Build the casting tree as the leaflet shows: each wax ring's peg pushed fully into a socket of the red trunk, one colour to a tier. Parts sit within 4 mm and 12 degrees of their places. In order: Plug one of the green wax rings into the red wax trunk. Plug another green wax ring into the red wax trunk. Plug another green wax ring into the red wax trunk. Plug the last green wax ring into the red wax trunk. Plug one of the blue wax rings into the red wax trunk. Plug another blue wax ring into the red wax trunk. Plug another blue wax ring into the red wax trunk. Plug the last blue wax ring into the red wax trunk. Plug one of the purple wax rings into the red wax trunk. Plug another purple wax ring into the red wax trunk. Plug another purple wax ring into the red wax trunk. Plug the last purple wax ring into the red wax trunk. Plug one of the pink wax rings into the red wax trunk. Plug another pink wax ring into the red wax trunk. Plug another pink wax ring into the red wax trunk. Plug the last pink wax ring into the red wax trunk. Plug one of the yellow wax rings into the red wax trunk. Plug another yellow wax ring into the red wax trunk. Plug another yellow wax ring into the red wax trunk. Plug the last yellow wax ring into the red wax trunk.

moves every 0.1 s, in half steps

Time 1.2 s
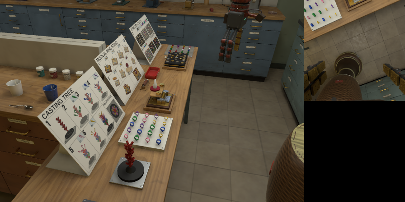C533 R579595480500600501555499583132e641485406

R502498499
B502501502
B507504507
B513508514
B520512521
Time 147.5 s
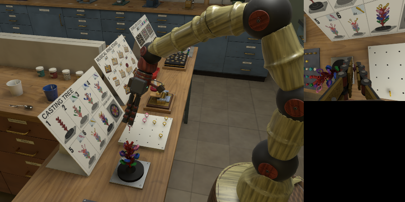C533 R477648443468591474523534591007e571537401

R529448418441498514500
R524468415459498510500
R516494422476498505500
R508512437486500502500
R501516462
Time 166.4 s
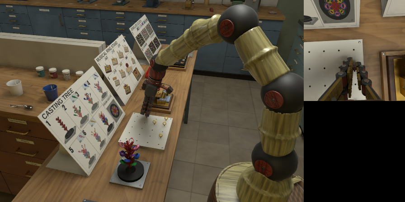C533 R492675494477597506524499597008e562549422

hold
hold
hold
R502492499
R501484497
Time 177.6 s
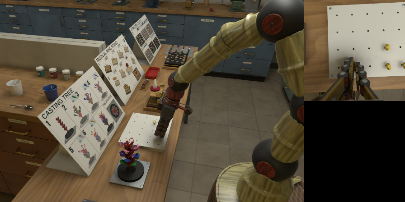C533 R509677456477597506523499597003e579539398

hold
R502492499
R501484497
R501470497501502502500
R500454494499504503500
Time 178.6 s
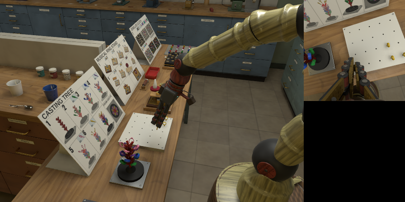C533 R505652444463593502546516587003e593534383

R478424427454560535500
R472432423450560534500
R465438419451554530500
R457456415461540523500
R451474417471526515500
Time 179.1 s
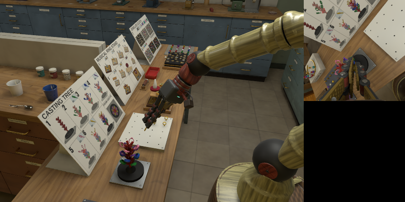C533 R497638426441580492568555549003e607534370

R455498434482514510500
R463512455490506507500
R478518477
R491512490
hold
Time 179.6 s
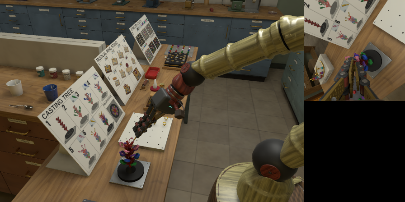C533 R489640415437577490568562540003e607535372

hold
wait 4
R503498501
R503498503
hold
hold
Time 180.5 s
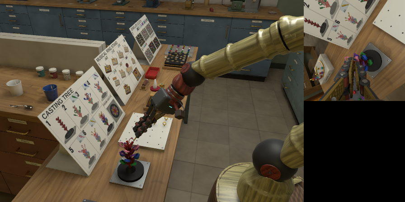C533 R489640416436576490568562540003e607535372

hold
R499498498
R499500496
R497502497
R499504498
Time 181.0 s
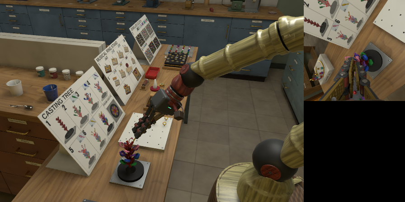C533 R488641415436577490568562540003e607535373

R499502498
R499502498
hold
hold
hold
R500502500
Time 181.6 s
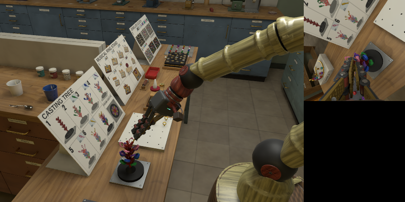C533 R488642415436577490568562540003e606535373

R495506497
R494508495
R495506497
R499502498
R500500500
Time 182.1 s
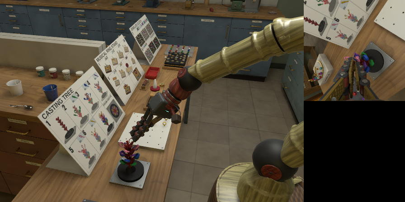C533 R486644414436576490568562540003e605535374

hold
hold
R502500499500500500510
R503498501500500500506
hold
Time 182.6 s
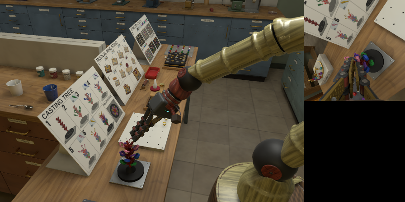C533 R486644414437577489568562540003e605535375

hold
hold
hold
hold
hold
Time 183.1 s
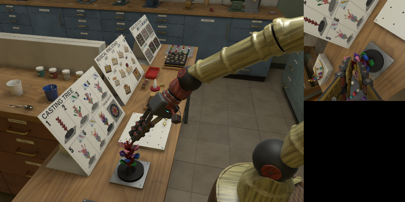C533 R486644414437577490568562540012e605535374

R505492503
R510486505
R519476515
R529468527502498499500
R539472553505496496500
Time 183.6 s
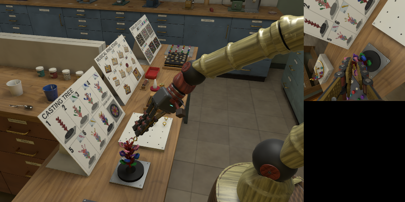C533 R491639418437577490568561541012e607535372

R543484579509492495500
R537502600516484491500
R530518610525474486500
R522528612533464479500
R520536611540456475500
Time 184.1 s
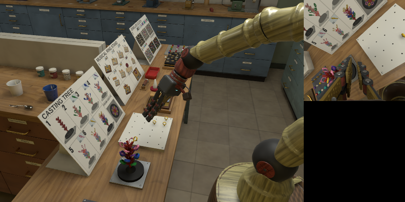C533 R498642443448585493562543566012e597534378

R515542609544450472500
R512548605541448471500
R508554602537450470500
R507562598530456474500
R509572589523466478500
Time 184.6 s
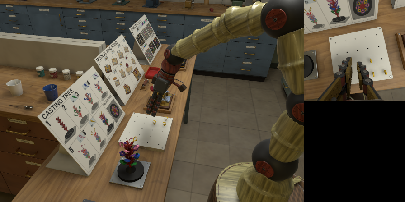C533 R501656470471596503533507594012e581536398

R509578577516476485500
R509574556510486491500
R507562536507492496500
R505542515
R503522501
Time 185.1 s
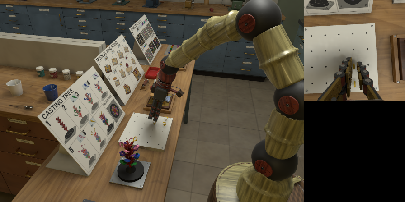C533 R502672481477597506523500597012e571543411

R499506498
hold
hold
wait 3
R501496496
hold
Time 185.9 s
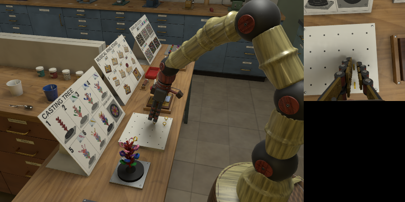C533 R502673481476597506524499597012e570543412

R503496495
hold
R501496497
hold
R501500497
R501506497
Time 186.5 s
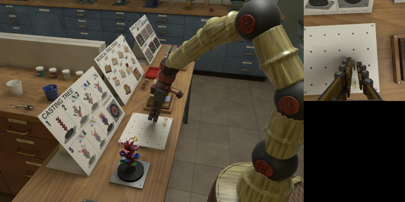C533 R502673481476597506524499597012e570543411

R501512497
R501516497
R501512497
R501508497
hold
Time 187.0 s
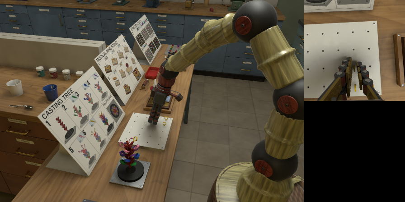C533 R502677481476597506524500597012e569544413

hold
R501496497500500500488
hold
hold
R502498499
hold
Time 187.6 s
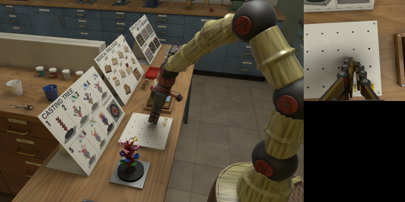C533 R502677481477597506524500597004e569544413

hold
hold
hold
hold
hold
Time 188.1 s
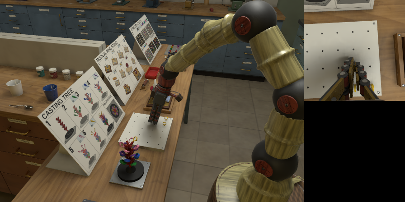C533 R502677481477597506524500597003e569544413

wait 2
R501492497
R501484497
R501472497
R500458494499498498500
R492440481497496499500
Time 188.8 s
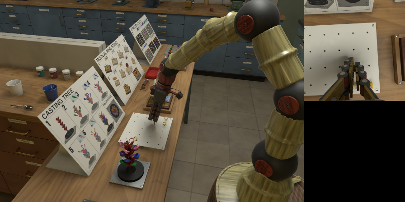C533 R502673480477597506523500597003e570543411

R481424466495494497500
R469420447490490495500
R458422431484482490500
R450426425476472489500
R447432422467464487500
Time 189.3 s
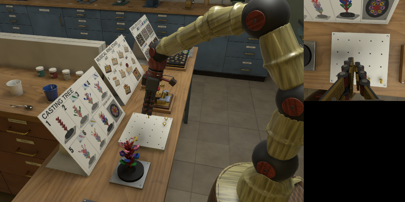C533 R494655469482598497514506599003e571539405

R447438422459458488500
R446442420453454489500
R446446418450454494500
R448452413451458496500
R452458406456464499500
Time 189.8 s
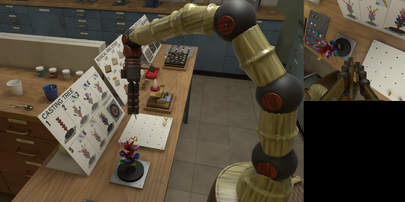C533 R479640447501589455477544587003e555544414

R458468398463472501500
R468482395471480503500
R479498398480488502500
R493512416488494502500
R503520443
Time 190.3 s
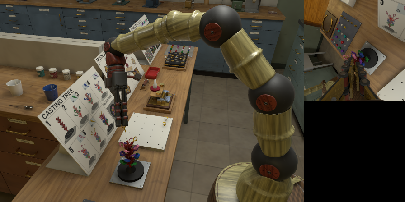C533 R472637424510578438464561571003e547547412

R507518469
R506512486498500501500
hold
hold
hold
